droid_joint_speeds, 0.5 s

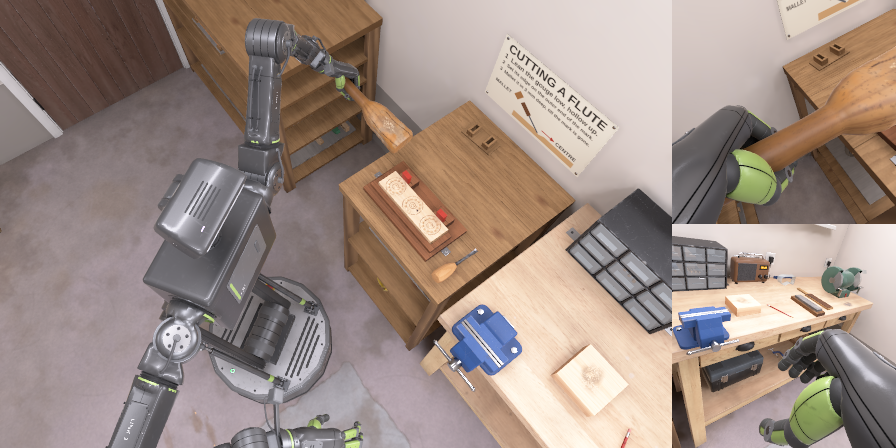R joints 73 89 -59 131 82 -48 52, 425 -249 1147, 19 45 -87, 97 4 23, 56, tips 15 11 125, 21 82 125, 4 82 125, -12 82 122, -27 85 109. L joints 10 139 -98 101 58 40 93, 120 661 1047, 24 -24 -94, -66 -75 3, 0, tips 16 -47 120, 21 -53 124, 5 -40 120, -11 -43 119, -28 -60 108. Torso joints 465. Base. Camera 456 -287 2278, -17 38 -91, 94 35 -2

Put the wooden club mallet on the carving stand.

[0.00, 0.00, 0.00, 0.00, 0.00, 0.01, 0.00, 0.42, 0.000, 0.000, 0.000, 0.000, 0.000, 0.000, 0.000, 0.000, 0.000, 0.000, 0.000, 0.000, 0.000, 0.000, 0.000, 0.37, -0.10, 0.46, 0.24, 0.44, -0.95, -0.12, 1.00, 0.000, 0.000, 0.000, 0.000, 0.000, 0.000, 0.000, 0.000, 0.000, 0.000, 0.000, 0.000, 0.000, 0.000, 0.000, 0.002, 0.000, 0.000, 0.000]
